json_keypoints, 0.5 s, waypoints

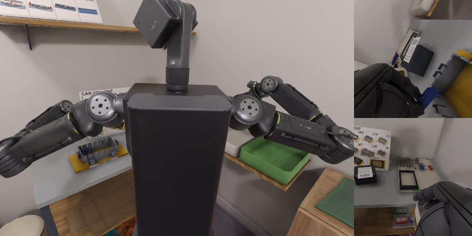R 325 -268 286, -11 51 -85, 98 18 -2, 81, tips 13 -10 103, 18 89 104, 3 90 105, -11 90 102, -24 88 86. L 400 400 130, 33 4 -94, -54 83 -15, 1, tips 12 -32 105, 20 -46 106, 6 -45 106, -8 -34 53, -18 -34 48. Base. Camera -443 21 578, 92 -5 -40, -3 -100 4
{"right": {"points": [338.3, -329.6, 387.8, 275.6, -277.2, 286.6, 374.5, -259.1, 284.6], "thumb": [12.6, -10.3, 103.3], "index": [17.7, 89.0, 104.3], "middle": [3.3, 89.5, 105.3], "ring": [-10.5, 89.9, 102.2], "little": [-23.6, 87.9, 85.7]}, "left": {"points": [360.8, 395.5, 243.3, 394.2, 408.9, 128.3, 405.6, 391.3, 131.5], "thumb": [12.3, -31.7, 104.7], "index": [19.9, -45.8, 105.6], "middle": [5.6, -45.3, 105.7], "ring": [-8.0, -34.3, 52.8], "little": [-18.2, -33.6, 48.2]}, "base": [0.0, 0.0, 0.000]}

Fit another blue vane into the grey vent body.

{"right": {"points": [336.7, -329.3, 388.4, 274.0, -276.9, 287.1, 372.9, -258.8, 285.2], "thumb": [12.5, -10.3, 103.3], "index": [17.8, 89.0, 104.3], "ring": [-10.6, 89.9, 102.2], "little": [-23.7, 87.8, 85.8]}, "left": {"points": [308.3, 380.9, 209.5, 325.1, 405.4, 92.8, 336.6, 389.0, 92.7], "thumb": [12.4, -35.5, 103.8], "index": [19.6, -44.3, 105.1], "middle": [5.5, -43.7, 105.1], "ring": [-8.0, -34.3, 52.4], "little": [-17.9, -33.6, 47.8]}}
